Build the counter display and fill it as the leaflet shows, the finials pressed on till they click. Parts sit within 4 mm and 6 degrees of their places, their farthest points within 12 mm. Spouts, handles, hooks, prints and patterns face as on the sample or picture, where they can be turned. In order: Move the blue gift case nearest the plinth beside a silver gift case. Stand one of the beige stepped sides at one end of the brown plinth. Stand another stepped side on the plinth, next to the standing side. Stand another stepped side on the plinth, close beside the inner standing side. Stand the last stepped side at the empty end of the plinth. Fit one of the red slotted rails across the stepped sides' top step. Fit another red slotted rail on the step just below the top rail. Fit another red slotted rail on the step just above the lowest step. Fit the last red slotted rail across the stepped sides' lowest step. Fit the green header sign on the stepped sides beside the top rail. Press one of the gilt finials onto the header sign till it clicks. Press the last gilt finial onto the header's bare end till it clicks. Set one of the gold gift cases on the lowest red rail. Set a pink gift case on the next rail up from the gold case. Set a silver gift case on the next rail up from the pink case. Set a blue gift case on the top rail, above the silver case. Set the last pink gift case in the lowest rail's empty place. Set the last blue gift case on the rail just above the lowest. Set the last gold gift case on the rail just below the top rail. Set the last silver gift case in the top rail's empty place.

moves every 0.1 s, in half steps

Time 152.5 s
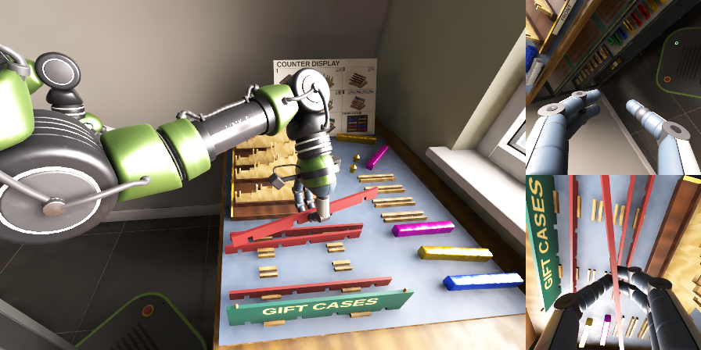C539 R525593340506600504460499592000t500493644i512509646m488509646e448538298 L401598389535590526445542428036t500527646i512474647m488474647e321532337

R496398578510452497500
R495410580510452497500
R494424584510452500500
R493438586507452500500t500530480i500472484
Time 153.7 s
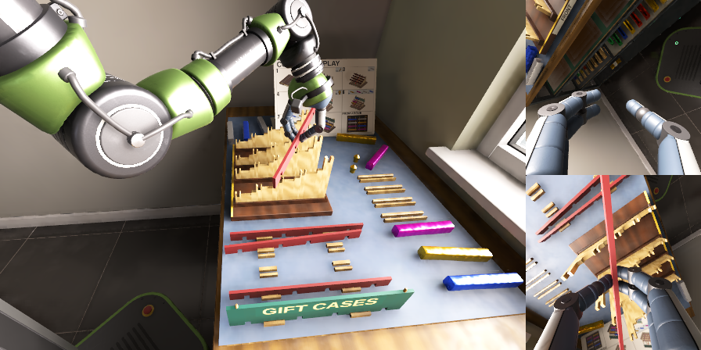C539 R522575383492599510406489533000t500493644i512509646m488509646e457533315 L401598389535590526445542428036t500527646i512474647m488474647e321532337

R500522593495452507500
R502524594495452507500
R505528592495454507500
R508532589494456505500
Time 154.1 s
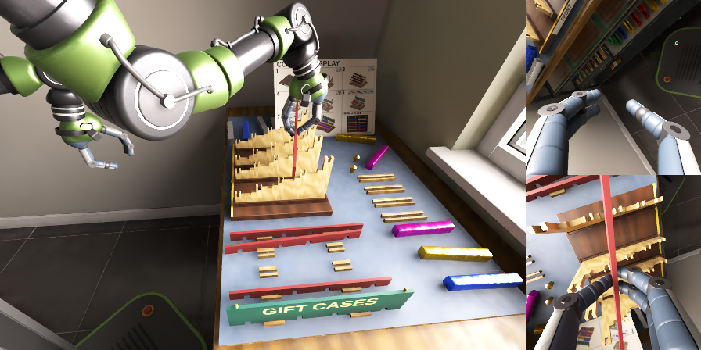C539 R522580399486599504401486508000t500493644i512509646m488509646e463527326 L401598389535590526445542428036t500527646i512474647m488474647e321532337

R507536573495462504500
R507538556496470502500t500529481m500473483
R503538534499480502500
R500534517500490500500
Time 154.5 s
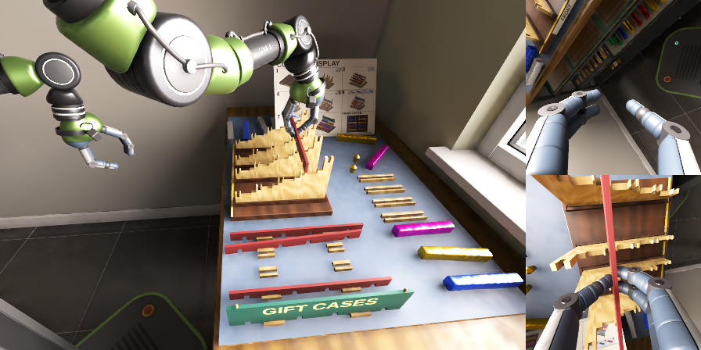C539 R523586408484599498402484492000t500493644i512509646m488509646e467521335 L401598389535590526445542428036t500527646i512474647m488474647e321532337

R499522504
hold
hold
hold
R498500499
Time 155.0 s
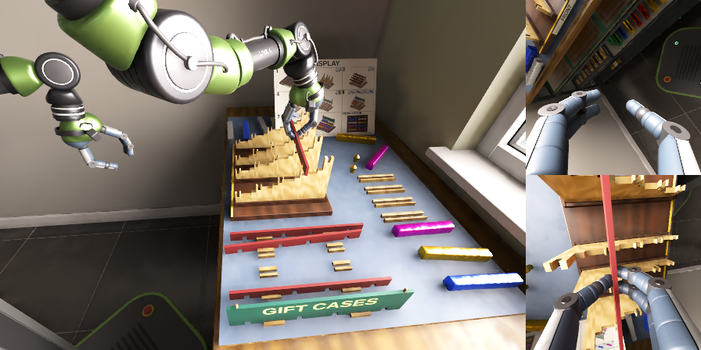C539 R523588408484599499402484491000t500493644i512509646m488509646e467520336 L401598389535590526445542428036t500527646i512474647m488474647e321532337

R498504499501500496500
R498506499503498492500
R498510499
R498512499
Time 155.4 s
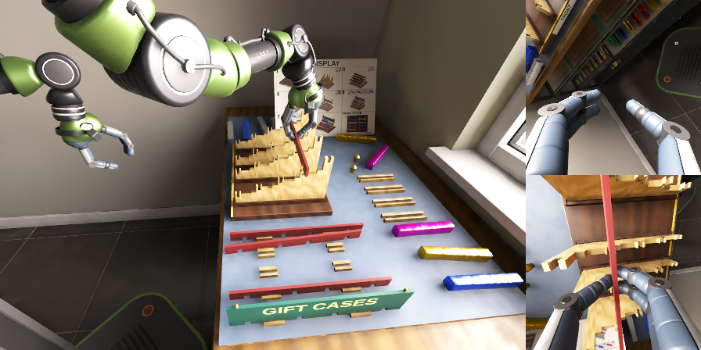C539 R523589409487599499401487491000t500493644i512509646m488509646e466521335 L401598389535590526445542428036t500527646i512474647m488474647e321532337

R500514497
R500514497
R500514497
R498514499t500529482i500471483m500472483
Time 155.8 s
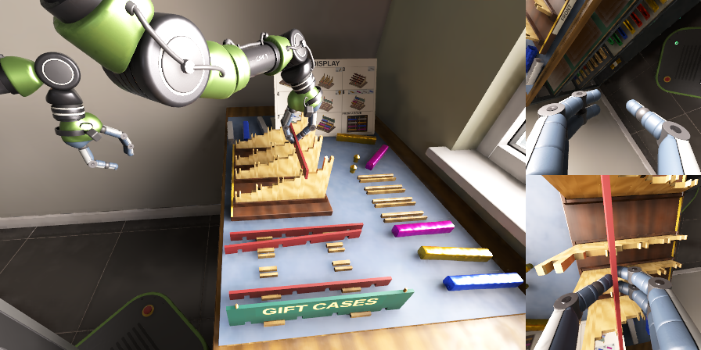C539 R523592409488599500401488490000t500493644i512509646m488509646e466521335 L401598389535590526445542428036t500527646i512474647m488474647e321532337

R498516499
R500516497
R500518497
R500518497
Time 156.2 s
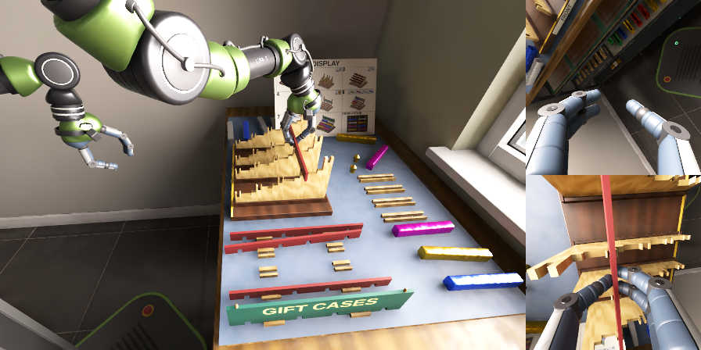C539 R523594409488599500401488490000t500493644i512509646m488509646e467521336 L401598389535590526445542428036t500527646i512474647m488474647e321532337

R500518497
R500520497
R500524497
R500528497
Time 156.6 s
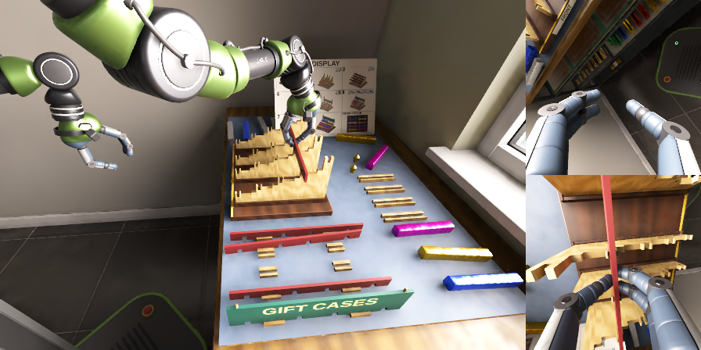C539 R523595409488599500401488490000t500493644i512509646m488509646e467520336 L400598388535590526445542428036t500527646i512474647m488474647e321532337

R499532494t500531478i500473485m500475486
R502502501
R500500500
hold
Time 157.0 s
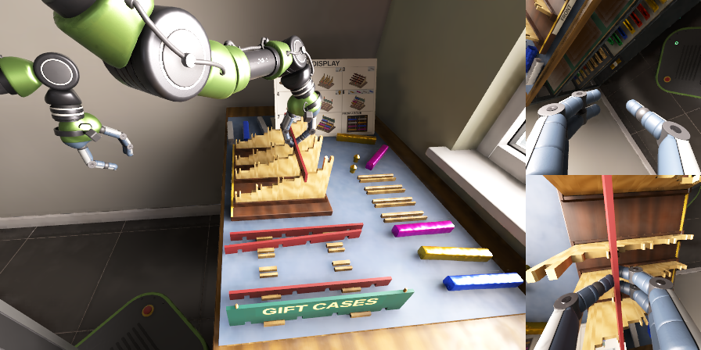C539 R524595409488599500401488490000t500495643i512511646m488511646e467520336 L400598389535590526445542428036t500527646i512474647m488474647e321532337

hold
hold
hold
R498500496
